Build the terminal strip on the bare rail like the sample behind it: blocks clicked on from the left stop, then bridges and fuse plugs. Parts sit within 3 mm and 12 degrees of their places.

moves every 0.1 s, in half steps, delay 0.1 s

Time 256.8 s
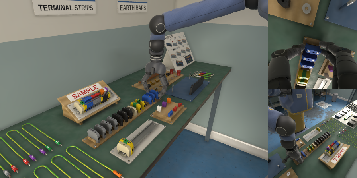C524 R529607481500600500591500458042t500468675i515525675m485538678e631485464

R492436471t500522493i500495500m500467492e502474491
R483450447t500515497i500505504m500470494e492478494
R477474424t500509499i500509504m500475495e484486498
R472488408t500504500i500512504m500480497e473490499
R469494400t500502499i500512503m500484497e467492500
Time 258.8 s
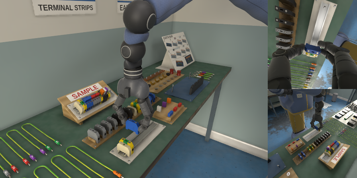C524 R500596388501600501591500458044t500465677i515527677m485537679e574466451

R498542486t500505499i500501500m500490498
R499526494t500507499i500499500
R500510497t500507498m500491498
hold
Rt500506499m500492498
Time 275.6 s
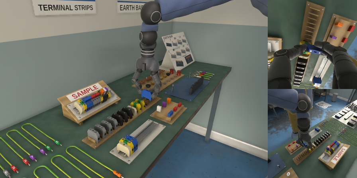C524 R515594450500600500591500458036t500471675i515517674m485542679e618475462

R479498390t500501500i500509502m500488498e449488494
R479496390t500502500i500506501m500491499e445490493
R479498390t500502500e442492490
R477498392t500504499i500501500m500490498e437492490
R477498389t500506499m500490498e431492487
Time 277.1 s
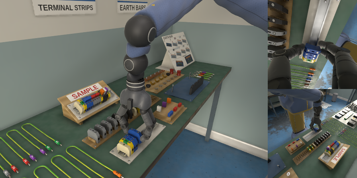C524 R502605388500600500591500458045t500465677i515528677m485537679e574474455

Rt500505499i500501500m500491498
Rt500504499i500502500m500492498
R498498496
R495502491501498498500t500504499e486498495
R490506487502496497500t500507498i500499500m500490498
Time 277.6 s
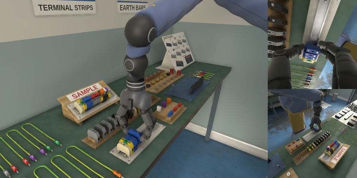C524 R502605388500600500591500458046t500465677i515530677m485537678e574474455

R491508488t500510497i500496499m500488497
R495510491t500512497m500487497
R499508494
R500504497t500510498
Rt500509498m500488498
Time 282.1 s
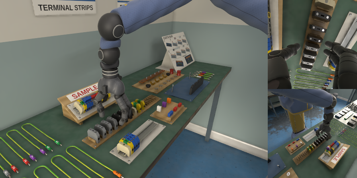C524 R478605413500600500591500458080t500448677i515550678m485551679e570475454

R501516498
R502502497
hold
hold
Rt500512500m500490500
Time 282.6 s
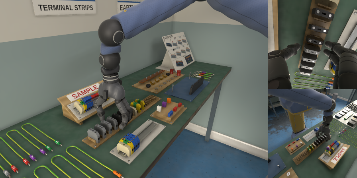C524 R479609413500600500591500458080t500448677i515550678m485551679e569478454

Rt500516500m500480500
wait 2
Rt500503500m500493499
Rt500506499m500489498
Rt500508498m500486496
Rt500510498m500483495
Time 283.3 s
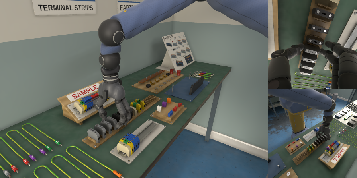C524 R478609413500600500591500458058t500461677i515550678m485534679e569478454

Rt500512497m500480494
Rt500514496m500478493
hold
hold
R500476497e505484496
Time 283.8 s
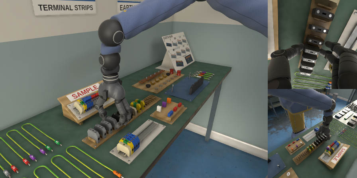C524 R478609413500600500591500458057t500462677i515550678m485533678e569478454

R501454496
R510436487
R524436478
R543452460
R564476443e530484503
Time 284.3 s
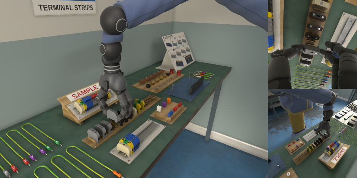C524 R481597411499600500591501458057t500462676i515550678m485533678e573471453

R574490433e530488503
R577498430e525498507
R566516440e514510508
R550532455
R529544472
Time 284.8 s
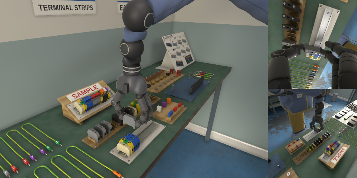C524 R500595395499600500591501458057t500462676i515550678m485533678e580468454

R513544487
R504530495
R501512496
hold
hold
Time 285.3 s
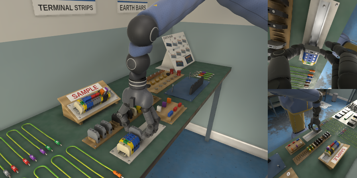C524 R504605391500600500591500458057t500462676i515550678m485533678e577474456

hold
hold
R499504492500498500500
R497510485502496501500
R495512484502496501500
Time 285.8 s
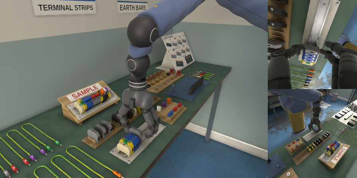C524 R504606390500600500591500459057t500462676i515550678m485533678e577475456

R496512489
R499508494
R501504496
hold
R500500497
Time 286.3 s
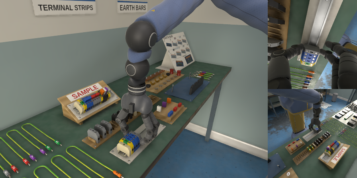C524 R503609388499600500592501460057t500462676i515550678m485533678e573476456

hold
hold
Rt500489500i500496500m500512500
Rt500480499m500523499
Rt500473498m500524499
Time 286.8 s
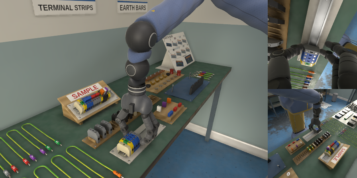C524 R503609388499600500592501460062t500458676i515549678m485536678e573477456

Rt500489500m500513500
Rt500504501m500498500
Rt500510501m500493501
Rt500508500m500493500
Rt500504500m500496500
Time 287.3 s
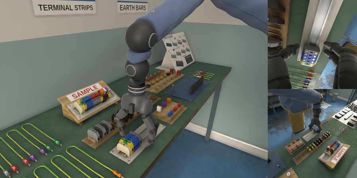C524 R503609388499600500592501460079t500447676i515547678m485549678e573477456

hold
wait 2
R496468502t500502500i500498500m500499500e512478494
R488442506t500508500i500494500m500494500
R473444515500502500500t500503500i500498500m500497500
R460464525i500501500m500501500
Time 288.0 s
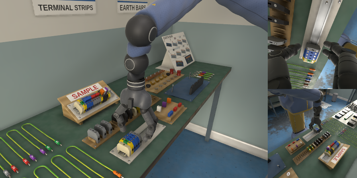C524 R501603389499600500592501460070t500452676i515545678m485546678e575472454

R459488527500502497500t500498500
R467510520m500502500
R481520511500502500500e489514501
R494524501
R498526499
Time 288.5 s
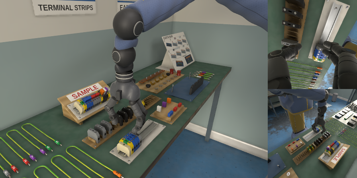C524 R493601396501600499591499458070t500453676i515545678m485546677e573472453

R498534499
R498532499m500499503
Rm500499505
Rm500498506
hold
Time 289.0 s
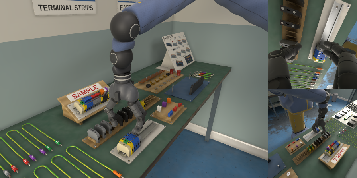C524 R492602396504600496591495458071t500453676i515545678m485548674e572474454

R502524497t500495500i500505500m500501506
R500506497m500502506
R494488501m500503506
R480482510m500503504
R463480519e493488492
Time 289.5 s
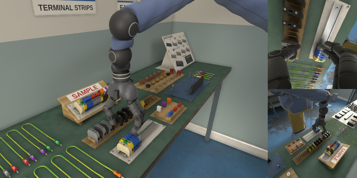C524 R491601396503600497591496458079t500449676i515550678m485551680e572473453

R442484529m500499498e479490489
R429494536m500499496e467502490
R437498532
R454498523
R477500510
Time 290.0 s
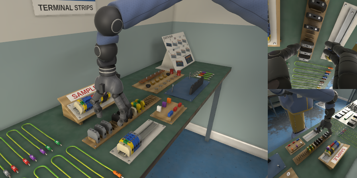C524 R476599405501600499591499458079t500448676i515550678m485550678e566471450

hold
R501500496
hold
hold
hold
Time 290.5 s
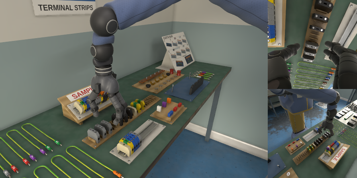C524 R473599407500600499591500458080t500448676i515550678m485551678e564472450

R500524497t500508500i500492500m500492500
R498548496500498500500t500512500i500488500m500488500
R498544496t500512500i500488500m500488500
R500524497t500511500i500489500m500488500
R502508497502500501500t500510498i500492499m500492499
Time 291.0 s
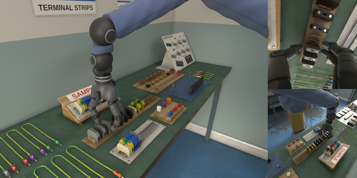C524 R473608406500600499591499459057t500460677i515539678m485539678e561477451

R502498497t500502500i500497500m500498500
R501482498t500509498i500494499m500493499e505488496
R501466498t500522494i500485496m500481496
R508446493t500534487i500476492m500471491
R517438491t500527490i500483495m500472492
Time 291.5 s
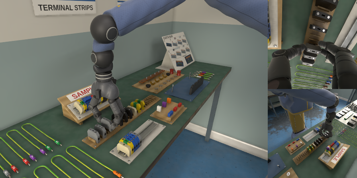C524 R473603406500600500591500459041t500468676i515524675m485539678e562475451

R538450484t500521493i500493499m500473493
R554466476t500512497i500504503m500475495
R573484471t500506499i500510504m500480496e547488514
R584494466t500503500i500512503m500483497e552492515
R585500465t500502500i500510503m500486498e551500516
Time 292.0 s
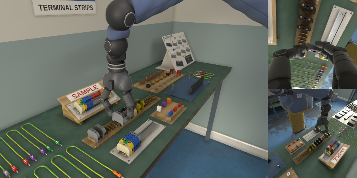C524 R488594401499600500591501459038t500469676i515519675m485540679e573468452

R581506467500502497500t500502500i500508502m500488498e543506516
R561520474t500502499i500505501m500490498
R540536481t500502500i500504501m500492499
R523542487498500499500m500492499
R509538495t500507499i500499500m500489498
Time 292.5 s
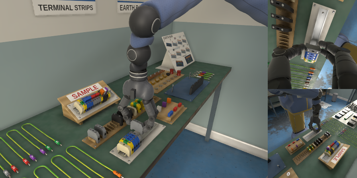C524 R505600394500600500591500458046t500464677i515529677m485537678e582470455

R502524497t500510498i500496499m500488498
R501510496i500497499m500489498
Rt500507498i500499499m500491498
Rt500505498i500502500m500492498
Rt500504499i500503501
Rm500492499
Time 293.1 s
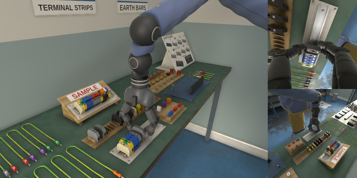C524 R505605394500600500591500458045t500465677i515527677m485538679e581475457

R500498497t500507499i500499500m500489498
R495500491501498498500t500510498i500496499m500487498
R489504484502496497500i500497499
R489506484502498497500t500508498m500489498e470498490
R493508490t500506498i500502500m500490498
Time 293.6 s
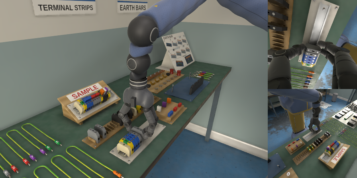C524 R504606392501600500591499459044t500466677i515526677m485538679e577475456

R498506493t500504499i500503501m500491498
R501506498t500503500i500503501m500492499
R501502498t500505499m500490498
Rt500507499i500499500m500489498
Rm500491498
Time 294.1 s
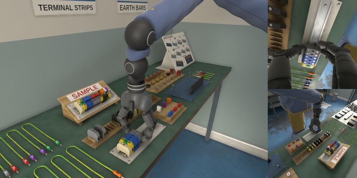C524 R503608391502600501591499459046t500465677i515529677m485537679e574475455

hold
Rt500504499i500500499m500493499
R500500497t500501500i500501500m500498500
R500502497t500499500m500501500
R500498497t500498500i500503501m500502500
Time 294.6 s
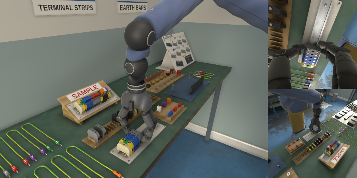C524 R503608391502600501591499459046t500465677i515528677m485538679e574475455

R501490498t500496500i500504500m500503500
R497468500t500495500i500505500m500504500
R489450504t500489499i500515500m500510499
R475452516499502502500t500491500m500506500
R463468525m500503500e511486499
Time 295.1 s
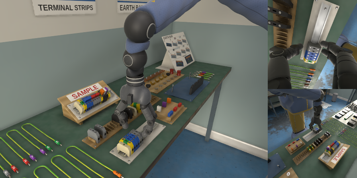C524 R501601392501600501591499459064t500455677i515539678m485546678e576472455

R465490526499502502500
R473508519i500502501
R485520509
R494524501i500501500
R498526499m500499500
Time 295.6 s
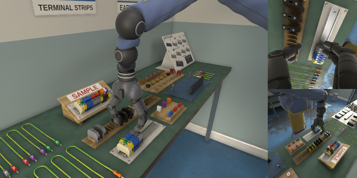C524 R494601398501600499591499458072t500452677i515546678m485547678e576472455

R498534499
R498532499m500498502
Rm500497504
Rm500496505
hold
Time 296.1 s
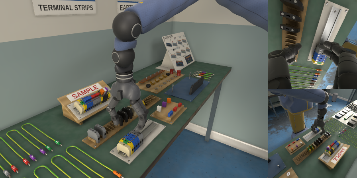C524 R494602398504600496591495459073t500452677i515546678m485549675e574474455

R500522497t500496499i500505500m500499506
R497502498m500500506
R491484498m500500506e510484497
R470480497t500499500
R442478496m500499500
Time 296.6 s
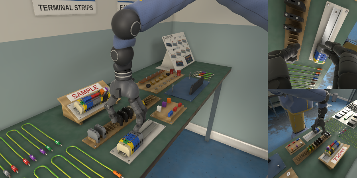C524 R492600399502600498591497458080t500448676i515550678m485551681e574472454

R418486498m500500497
R406494501e436502476
R419498500e443502476
R442498500
R470500500
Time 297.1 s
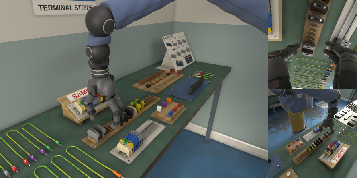C524 R470598399501600499591499458080t500448676i515551678m485550678e560471448

hold
R502500497
hold
hold
hold
R501526496t500504500i500496500m500496500
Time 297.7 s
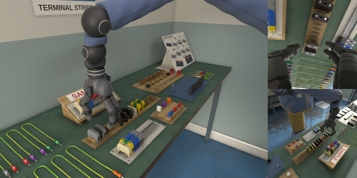C524 R468599400500600500591500458080t500448676i515551678m485550678e557471447

R501552496t500512500i500488500m500488500
R500546497t500512500i500488500m500488500
R500524497t500512500i500488500m500488500
R502508497t500504500i500497500m500497500
R502496497t500518496i500486498m500486497
